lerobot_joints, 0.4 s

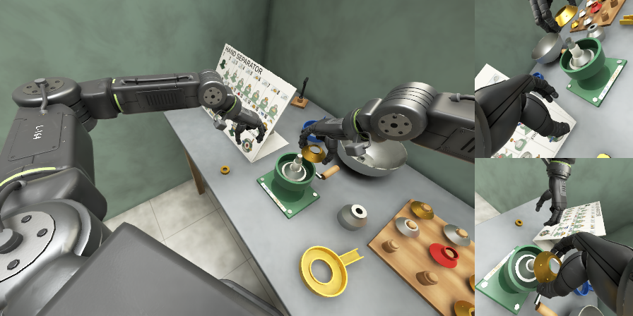R joints 103 31 -102 106 90 -47 15, 490 13 978, 0 -1 -100, 47 88 -1, 55, tips 13 6 104, 20 74 105, 5 74 105, -8 34 50, -18 34 45. L joints 85 64 -90 112 88 -49 -3, 502 198 923, 0 0 -100, -64 77 0, 46, tips 12 -10 105, 20 -68 105, 5 -69 105, -8 -34 55, -18 -33 50. Torso joints 672. Base. Head 28 50. Camera 122 37 1337, 56 30 -77, 47 -88 0
{"right_j1.pos": 103.3, "right_j2.pos": 31.5, "right_j3.pos": -101.8, "right_j4.pos": 106.3, "right_j5.pos": 90.4, "right_j6.pos": -46.7, "right_j7.pos": 15.1, "right_grip.pos": 68, "right_thumb_x.pos": 12.8, "right_thumb_y.pos": 6.1, "right_thumb_z.pos": 104.1, "right_index_x.pos": 19.8, "right_index_y.pos": 73.6, "right_index_z.pos": 105.0, "right_middle_x.pos": 5.3, "right_middle_y.pos": 73.9, "right_middle_z.pos": 105.2, "right_ring_x.pos": -8.3, "right_ring_y.pos": 34.4, "right_ring_z.pos": 49.8, "right_little_x.pos": -18.1, "right_little_y.pos": 33.9, "right_little_z.pos": 45.2, "left_j1.pos": 85.5, "left_j2.pos": 64.3, "left_j3.pos": -90.4, "left_j4.pos": 111.7, "left_j5.pos": 88.4, "left_j6.pos": -49.4, "left_j7.pos": -3.2, "left_grip.pos": 58, "left_thumb_x.pos": 12.5, "left_thumb_y.pos": -9.8, "left_thumb_z.pos": 104.8, "left_index_x.pos": 20.2, "left_index_y.pos": -68.4, "left_index_z.pos": 105.5, "left_middle_x.pos": 5.2, "left_middle_y.pos": -69.2, "left_middle_z.pos": 105.4, "left_ring_x.pos": -8.0, "left_ring_y.pos": -33.6, "left_ring_z.pos": 55.3, "left_little_x.pos": -17.6, "left_little_y.pos": -32.7, "left_little_z.pos": 50.3, "t1.pos": 672.3, "forward.pos": 0.0, "left.pos": 0.0, "turn_left.pos": 0.0, "pan.pos": 27.8, "tilt.pos": 50.4}

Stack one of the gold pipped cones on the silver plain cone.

{"right_j1.pos": 98.5, "right_j2.pos": 25.6, "right_j3.pos": -103.6, "right_j4.pos": 102.0, "right_j5.pos": 83.6, "right_j6.pos": -43.0, "right_j7.pos": 18.9, "right_grip.pos": 50, "right_thumb_x.pos": 11.8, "right_thumb_y.pos": 14.1, "right_thumb_z.pos": 104.1, "right_index_x.pos": 19.3, "right_index_y.pos": 69.2, "right_index_z.pos": 105.0, "right_middle_x.pos": 5.4, "right_middle_y.pos": 71.9, "right_middle_z.pos": 105.1, "right_ring_x.pos": -8.3, "right_ring_y.pos": 35.3, "right_ring_z.pos": 49.8, "right_little_x.pos": -17.8, "right_little_y.pos": 34.0, "right_little_z.pos": 45.3, "left_j1.pos": 85.5, "left_j2.pos": 64.4, "left_j3.pos": -90.4, "left_j4.pos": 111.8, "left_j5.pos": 88.4, "left_j6.pos": -49.4, "left_j7.pos": -3.2, "left_grip.pos": 57, "left_thumb_x.pos": 12.5, "left_thumb_y.pos": -9.9, "left_thumb_z.pos": 104.8, "left_index_x.pos": 20.4, "left_index_y.pos": -68.9, "left_index_z.pos": 105.4, "left_middle_x.pos": 5.2, "left_middle_y.pos": -69.2, "left_middle_z.pos": 105.4, "left_ring_x.pos": -8.1, "left_ring_y.pos": -33.6, "left_ring_z.pos": 55.3, "left_little_x.pos": -17.4, "left_little_y.pos": -32.7, "left_little_z.pos": 50.5, "t1.pos": 672.4, "forward.pos": 0.0, "left.pos": 0.0, "turn_left.pos": 0.0, "pan.pos": 27.8, "tilt.pos": 50.4}
